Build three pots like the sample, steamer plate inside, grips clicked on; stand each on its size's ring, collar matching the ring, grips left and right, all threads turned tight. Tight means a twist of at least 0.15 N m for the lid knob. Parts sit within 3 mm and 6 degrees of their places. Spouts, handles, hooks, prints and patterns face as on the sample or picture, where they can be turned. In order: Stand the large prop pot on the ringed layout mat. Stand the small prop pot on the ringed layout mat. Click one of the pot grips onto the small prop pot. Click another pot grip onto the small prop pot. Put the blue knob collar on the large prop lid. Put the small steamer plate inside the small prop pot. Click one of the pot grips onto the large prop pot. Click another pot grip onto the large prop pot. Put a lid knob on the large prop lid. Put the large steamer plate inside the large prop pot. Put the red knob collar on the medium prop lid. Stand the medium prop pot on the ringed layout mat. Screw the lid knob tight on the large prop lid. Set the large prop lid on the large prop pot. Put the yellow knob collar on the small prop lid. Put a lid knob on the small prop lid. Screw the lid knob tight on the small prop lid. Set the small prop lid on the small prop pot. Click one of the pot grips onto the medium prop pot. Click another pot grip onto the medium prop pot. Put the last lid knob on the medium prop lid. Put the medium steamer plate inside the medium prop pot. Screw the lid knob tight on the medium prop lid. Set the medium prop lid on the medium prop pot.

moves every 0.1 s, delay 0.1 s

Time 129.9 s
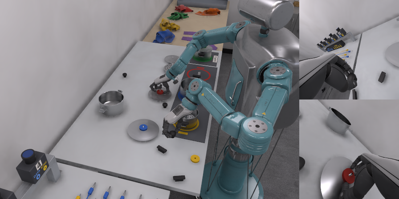C537 R513731577500600500404500528030t515516607i516577607m506544566e578665629 L521688446500600500588500547022t514472624i521436626m504435626e579641393

hold
hold
R500497500
R500493500
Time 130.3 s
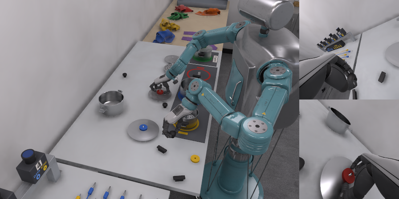C537 R513731577500600500404500529031t515515607i516577607m506544566e578665629 L521688446500600500588500547022t514472624i521436626m504435626e579641393

R499485500t501501500m500500502
R500480500m500499505
R500482500t500502499m500499505
R500487500i500500501m500500505
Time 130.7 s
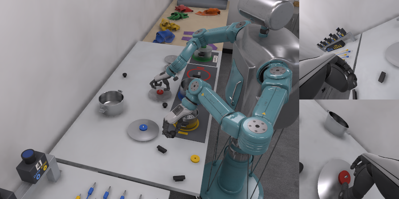C537 R513725577500600500404500529030t516515607i516577607m506544570e578663630 L521688446500600500588500547022t514472624i521436626m504435626e579641393

R500494500m500500503 Lt502487497m500504499
hold
Rm500500501
hold
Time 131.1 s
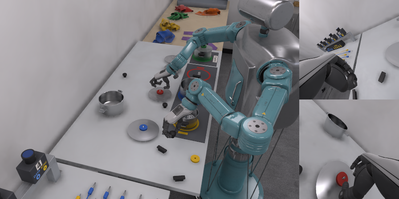C537 R513722577500600500404500529028t516517607i516577608m506543574e578662631 L521688446500600500588500547022t515472624i521436626m504435626e579641393

hold
Rt501498504i500503505m500500504
Rt503491512i500512514m499502521
Rt500482516i502522515m498522541
Rt497476512i504523509m498555544
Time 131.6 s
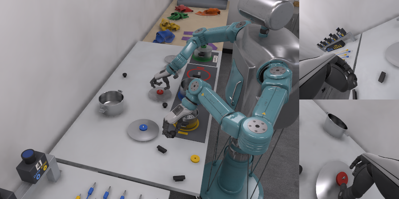C537 R513722577500600500404500529039t518511616i516587619m506544589e578662631 L521688446500600500588500547022t515472624i521436626m504435626e579641393

Rt499482504i505513502m499553527
Rt499490500i504505500m500535509
Rt500496499m500517500
hold
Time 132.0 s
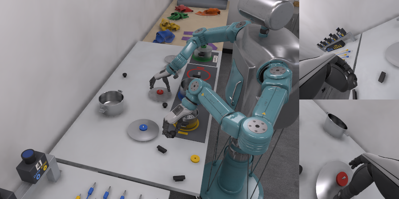C537 R513722577500600500404500529096t516489623i521603625m504600627e578662631 L521688446500600500588500547022t515472624i521436626m504435626e579641393

Ri500502499
hold
hold
hold
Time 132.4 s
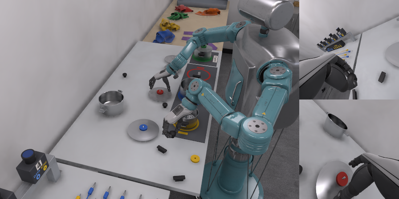C537 R513722577500600500404500529096t516488623i521602626m504606626e578662631 L521688446500600500588500547022t515472624i521436626m504435626e579641393

hold
R498496499t500508502i500500499m500497500
R495493497500499501500t500513502i500494500m500492500e495495498
R488490491501498503500t500515501i500492500m500489500
R481488486501498504500t499511500i500493499m500489500
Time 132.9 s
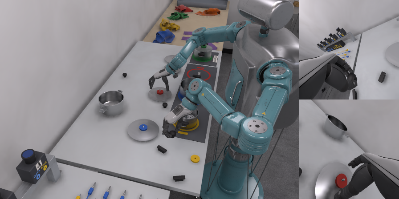C537 R511720576499600500404499528085t516498625i521596627m504600626e577661630 L521688446500600500588500547022t515472624i521436626m504435626e579641393

R472487480501498505500t499509500i500492499m500489500
R466487476501498506500t500511500i500491500m500489500
R464489474502497506500t500512500i500489500m500488500
R463490474502497507500t500509500i500489500m500488500e478498472
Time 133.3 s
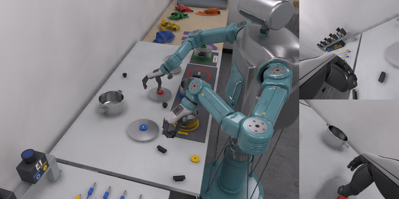C537 R499715568491600502403491525059t515511625i521585626m504586626e570661623 L521688446500600500588500547022t515472624i521436626m504435626e579641393

R462491474501497507500t500509500i500489500m500488500e479497470
R462492473501497507500t500498500i500499500m500499500e481498469
R463493473501497507500t500504499i500497499m500498499e482499467
R463493473501497507500t500501500i500496500m500496500
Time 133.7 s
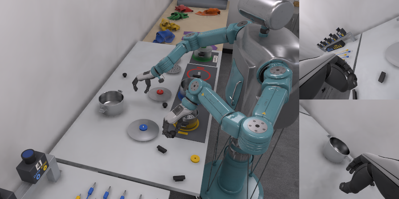C537 R482712557482598504404482520043t515518625i521576626m504576626e560660610 L521688446500600500588500547022t515472624i521436626m504435626e579641393

R463493474501497507500t500505500i500495500
R464493475501498507500t500504500i500496500m500495500
R468495477501498506500t500505499m500499499
R474497481501498505500t500502500m500498500
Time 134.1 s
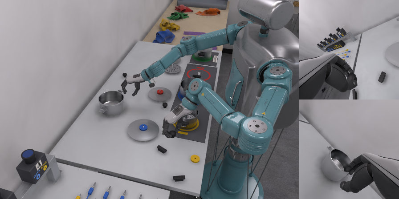C537 R467709546473596504405473516032t515523625i521570625m504570625e554660595 L521688446500600500588500547022t515472624i521436626m504435626e579641393

R482498488500498504500t500502500i500498500m500498500
R489498493500499503500t500499500i500499500m500499500 Lt500487497i500510497
R495499497
Rt500499500
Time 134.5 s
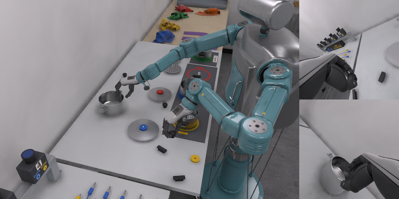C537 R460708541469595505406468514029t515525624i521569625m504569625e552659585 L521688446500600500588500547022t515472625i521436626m504435626e579641393

hold
hold
R500505499
R500509498
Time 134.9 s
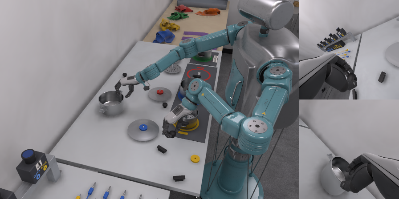C537 R460708541468595505406468514030t515524624i521569625m504569625e552659584 L521688446500600500588500547022t514472625i522436626m504435626e579641393

R501515498500500501500
R501519499
R501521499
R500518499e501504492
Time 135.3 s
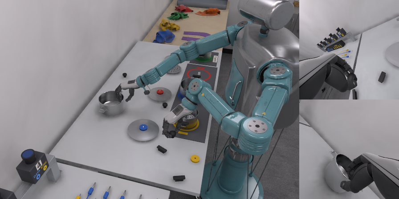C537 R460715540468595505407467514030t515524624i521569625m504569625e553662582 L521688446500600500588500547022t514472625i522436626m504435626e579641393

R500515499
R500511500 Lt502487496
R500507500
hold
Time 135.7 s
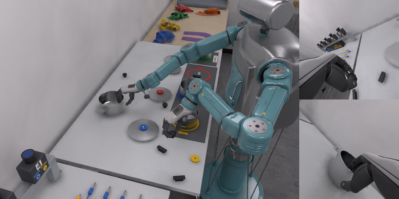C537 R460720540468595505407467514030t515524624i521569625m504569625e554663579 L521688446500600500588500547022t515472624i522436626m504435626e579641393

R500500500
hold
Rt500503500i500498500m500498500
Rt500505500i500495500m500495500
hold
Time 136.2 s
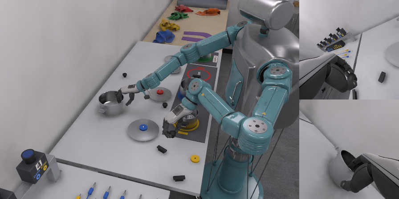C537 R460721540468594505407467514027t515525624i521568625m504568625e554664579 L521688446500600500588500547022t515472624i522436626m504435626e579641393

Rt500504500i500495500m500495500
Rt500504500i500495500m500495500
Rt500504500i500495500m500495500
Rt500504500i500495500m500495500
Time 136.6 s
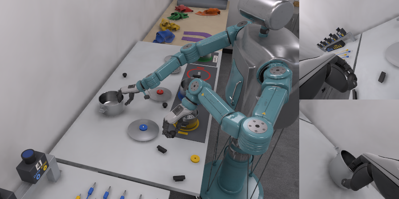C537 R460721540468594505407467514015t515531624i521561625m504561625e554664579 L521688446500600500588500547022t515472624i522436626m504435626e579641393

Rt500504500i500495500m500495500
Rt500504500i500495500m500495500
Rt500504500i500494500m500495500
Rt500504500i500494500m500495500
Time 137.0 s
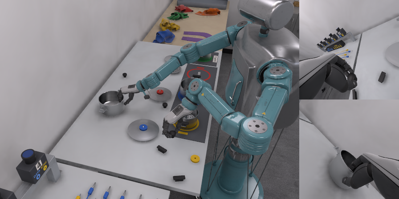C537 R460721540468594505407467514004t515536624i521555626m504555625e554664579 L521688446500600500588500547022t515472624i522436626m504435626e579641393

Rt500504500i500497500m500496500
Rt500501500i500497499m500499500
Rt501508497i499492497m500499499
Rt502516494i499489496m500497498
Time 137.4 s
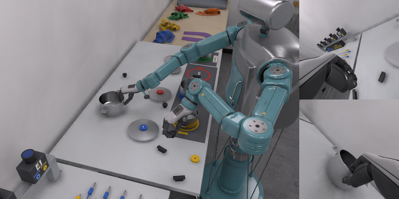C537 R460720540468595504407467514001t515535625i521552626m504552626e554664579 L521688446500600500588500547022t515472624i522436626m504435626e579641393

Rt503521492i499490495m500495497
Rt503521492i500492496
R500499500t503520493i500493497
R500494500
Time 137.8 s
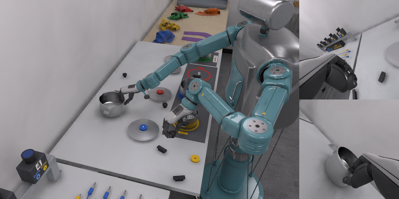C537 R460721540468595504406468514000t514536624i521548625m504552625e554664579 L521688446500600500588500547022t515472624i522436626m504435626e579641393

R500489501
R505484506500498501500
R512482513500496500500
R522482522500494500500
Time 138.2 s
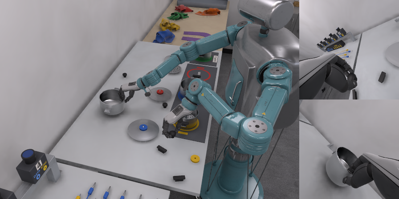C537 R461716541468595504406468512000t514536625i521548625m504552625e553663583 L521688446500600500588500547022t515472624i522436626m504435626e579641393

R530484529500492501500
R535487534500491501500t505520492i499494497e519493562
R537489536500491500500e523491559
R538491536500491500500e527490555
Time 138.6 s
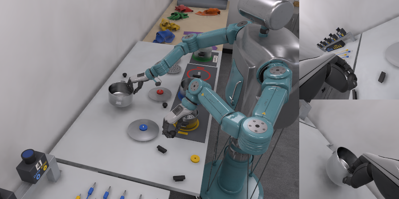C537 R474710554467594501406467502000t514536625i521548625m504552625e558661606 L521688446500600501588500547022t515472624i522436626m504435626e579641393

R538493536500491499500
R537493536500491499500
R537493535499491500500
R533494532499492500500
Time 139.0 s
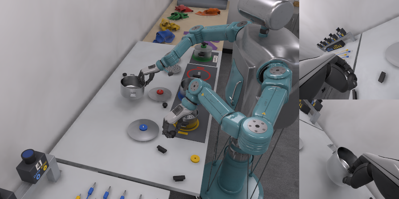C537 R490707568468595497406468489000t514536624i521548625m504552625e571656627 L521688446500600501588500547022t515472624i522436626m504435626e579641393

R528495527500494500500
R519497518500495500500
R512499511
R505499506
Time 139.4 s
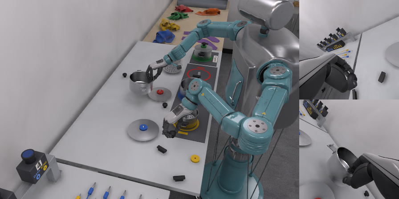C537 R500705578469595494407468481000t514536624i521548625m504552625e584652639 L521688446500600500588500547022t515472624i522436626m504435626e579641393

R502499502
hold
Rt506521492i499495497 Lt503487497m501505498
hold
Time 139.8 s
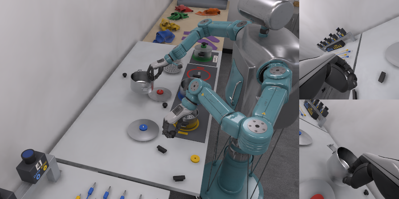C537 R501705579469595494407468481000t514536624i521548625m504552625e586651641 L521688446500600500588500547022t515472624i522436626m504435626e579641393

B500502493
B500504479
B500506464
B500509452
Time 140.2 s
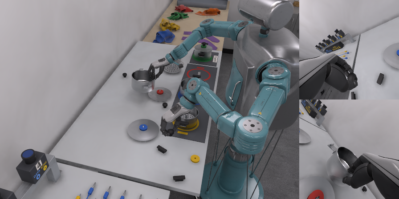C537 R503705583469595495406468485000t515536624i521548625m504552625e589651641 L518688450500600500590500543022t517473624i522436626m504436626e575641394

B501511442
B501512434
B501513429
Lt500486497m500503499 B500513427
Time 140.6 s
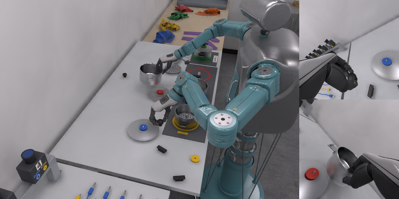C537 R517705601468595501405468502000t515536624i521548625m504552625e610651642 L507688467500600500596500526022t517473624i522436626m504436626e555641401

B500512429
B501511435
R500499500500499501500 B501510443
B500509453
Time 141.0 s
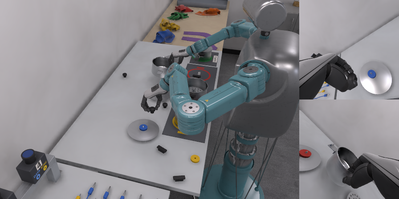C537 R537705618469595507408468522000t515536624i521548625m504552625e637651639 L499688489500600500600500506022t516472625i522436626m504436626e532641415

R500499500500500501500 B500506466
B500503481
hold
hold
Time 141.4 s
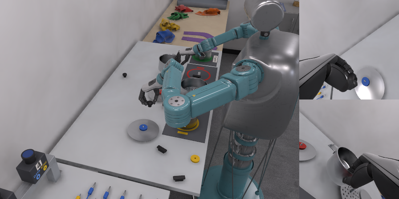C537 R546705624469595510410468530000t515536624i521548625m504552625e650651635 L497688499500600500600500497022t516472625i522436626m504436626e521641424

hold
hold
hold
R505499501
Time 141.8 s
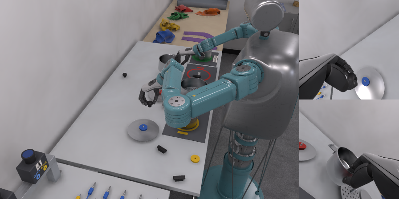C537 R545705624469595510410468529000t515536624i521548625m504552625e650651635 L497688498500600500600500497022t516472625i522436626m504436626e521641424

R512499503500500500500
R524500505500499499500
R534501508499499499500
R544502511499499498500
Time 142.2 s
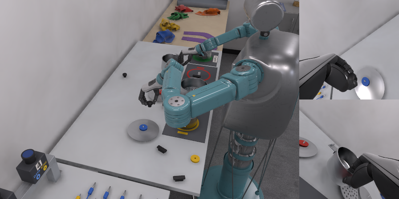C537 R552706625470595509409469529000t515536624i521548625m504552625e655650635 L497688498500600500600500497022t516472625i522436626m504436626e521641424

R549502512499498498500t507522492i499495498m501494497
R552503512499498498500
R552504512499499497500
R551505512500499497500
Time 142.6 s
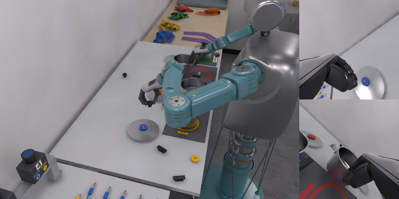C537 R573707630473596507408472527000t516537624i521549625m504552625e673642633 L497688499500600500600500497022t516472625i522436626m504436626e521641424

R550507512499498498500
R545509510499498498500
R537510509499499498500
R524510506
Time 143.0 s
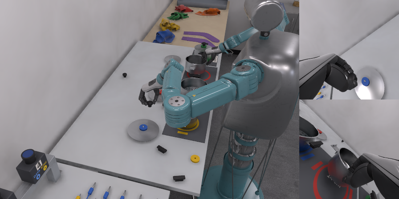C537 R593710635477597506406476525000t516537624i521549625m505551625e688633627 L497688498500600500600500497022t516472625i522436626m504436626e521641424

R513510503500500499500
R505506501
hold
hold
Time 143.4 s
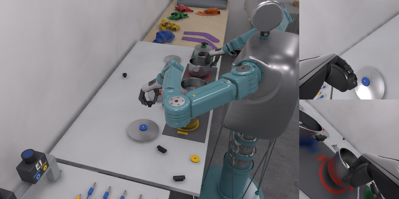C537 R599714636478597506406478525000t516537624i521549625m505551625e691631626 L497688499500600500600500497022t516472625i522436626m504436626e521641424

hold
hold
hold
R499498501
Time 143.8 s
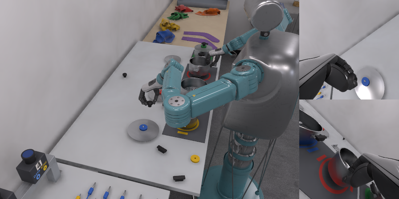C537 R598714636478597506406478525000t516537624i521550625m505551625e691631626 L497688499500600500600500497022t516472625i522436626m504436626e521641424

hold
hold
Rt504521492i499493497m500496498
hold
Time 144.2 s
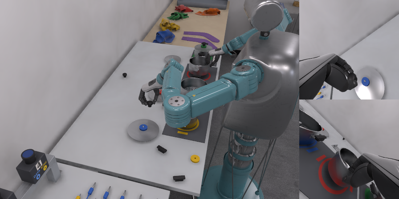C537 R598714636478597506406478525000t516537624i521550625m505551625e691631626 L497688499500600500600500497022t516472625i522436626m504436626e521641424

R500499500500499501500
R500501500500494501500
R501504501500490501500
R501508501500490501500
